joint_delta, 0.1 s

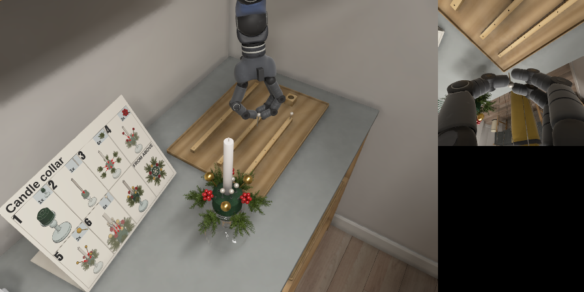R joints 100 51 -124 86 -70 23 -106, 733 -462 212, -24 16 -96, -65 -76 4, 3, tips 0 -14 159, 15 9 159, -15 13 160. Torso joints 919. Base. Camera 400 226 898, 38 -57 -73, -83 -56 0

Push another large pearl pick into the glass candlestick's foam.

R521459490524483499417497t500502499i500500500m500497498 B500500500
